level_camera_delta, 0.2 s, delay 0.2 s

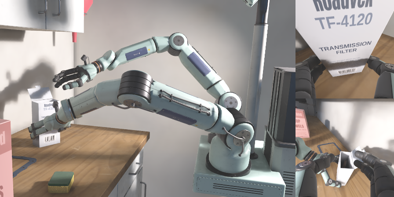R -381 201 1380, -70 38 -60, -68 -13 72, 57, tips 0 -40 176, 15 39 178, -15 39 178. L -438 411 1335, -56 53 64, 75 0 66, 109, tips 0 70 176, 15 -63 178, -15 -61 178. Camera 1380, 1 18 98, 100 -4 0

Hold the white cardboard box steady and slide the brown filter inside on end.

R542479522500500500508t500497500i500504500m500504500 L537478458500500500531t500515500i500483500m500481500
